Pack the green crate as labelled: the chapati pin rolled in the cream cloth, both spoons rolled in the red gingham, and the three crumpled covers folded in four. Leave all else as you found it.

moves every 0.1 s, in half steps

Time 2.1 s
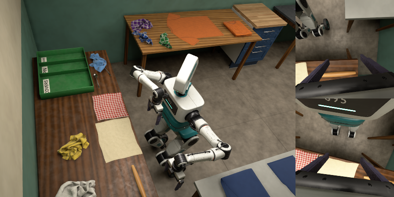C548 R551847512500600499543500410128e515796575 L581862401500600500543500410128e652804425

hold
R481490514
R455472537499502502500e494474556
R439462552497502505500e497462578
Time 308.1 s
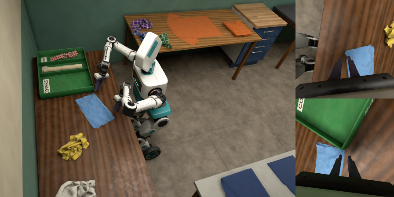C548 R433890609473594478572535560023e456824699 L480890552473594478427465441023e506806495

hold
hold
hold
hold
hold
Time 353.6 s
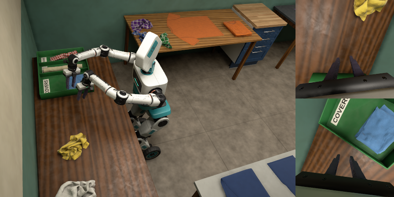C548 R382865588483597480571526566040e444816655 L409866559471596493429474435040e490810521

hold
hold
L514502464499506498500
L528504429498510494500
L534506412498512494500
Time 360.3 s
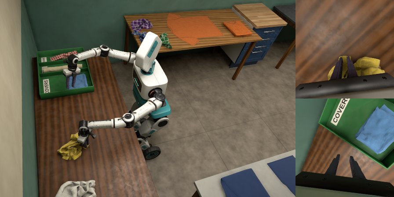C548 R382865588483597480571526566040e444816654 L432903475500600500468500405012e506831489

hold
hold
hold
L499504498500500500497
hold
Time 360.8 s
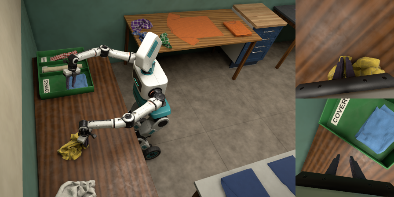C548 R382865588483597480571526566040e444816654 L432903475500600500468500405008e506831489

hold
hold
L502504499500500500497
hold
L499504498499500498506
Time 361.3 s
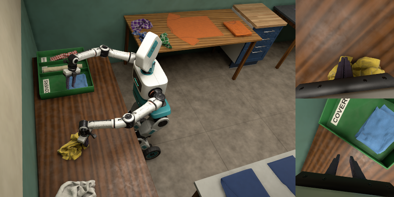C548 R382865588483597480571526566040e444816654 L432903475500600500468500405001e506831488

hold
hold
hold
L500504500500500500495
hold
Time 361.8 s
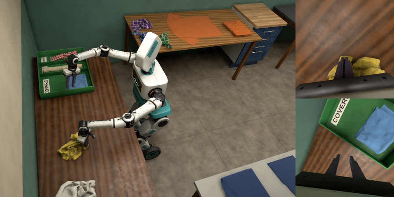C548 R382865588483597480571526566040e444816654 L432903475500600500468500405003e505831489

hold
hold
hold
hold
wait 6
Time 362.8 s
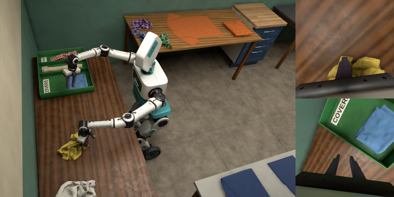C548 R382865588483597480571526566040e444816654 L432903475500600500468500405000e505831489

L502488499
L502472499500502500515
L500474500500514500500
L501488502500524500531e500490500
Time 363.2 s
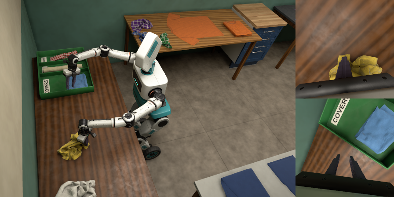C548 R382865588483597480571526566040e444816654 L432899475500600500464500407000e506829489

L501496504500528500500e501492498
L501496502500530500536
L501498502500530500500
L501498502500528500500
